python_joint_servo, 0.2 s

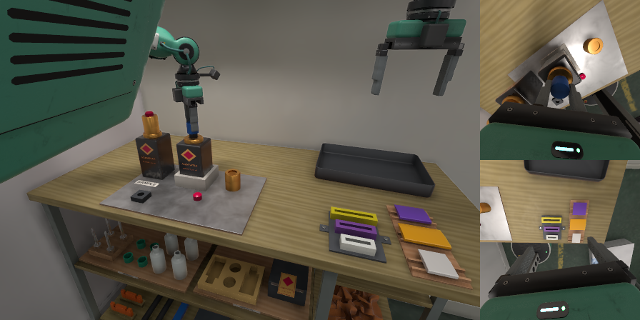R joints -19 104 8 111 98 -74 23, 462 -518 1141, 0 0 -100, 0 -100 0, 110. L joints 86 12 -107 79 -91 72 -167, 618 -8 1003, 0 0 -100, -82 -57 0, 35. Torso joints 803. Base. Camera -83 -240 1223, 90 11 -42, 12 -99 -1
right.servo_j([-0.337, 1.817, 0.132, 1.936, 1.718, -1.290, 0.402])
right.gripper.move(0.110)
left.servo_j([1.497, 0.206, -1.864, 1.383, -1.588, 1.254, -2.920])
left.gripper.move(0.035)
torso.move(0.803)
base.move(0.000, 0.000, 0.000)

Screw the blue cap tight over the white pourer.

right.servo_j([-0.335, 1.817, 0.131, 1.937, 1.717, -1.290, 0.403])
left.servo_j([1.497, 0.205, -1.863, 1.381, -1.585, 1.258, -2.927])
left.gripper.move(0.030)
